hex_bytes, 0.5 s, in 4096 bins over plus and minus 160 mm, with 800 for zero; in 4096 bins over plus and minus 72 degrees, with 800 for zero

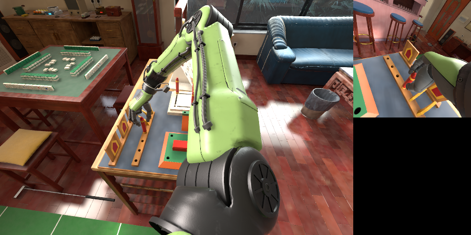R -156 502 468, 5 99 -14, -88 -2 -47, 27, tips 15 26 125, 23 68 126, 6 68 126, -10 40 66. Base. Head -62 46. Camera 610, -1 72 70, 100 1 0

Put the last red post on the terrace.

7E77FA8BE8197D1815B6F800800800800800800800800800800800800800800800800800
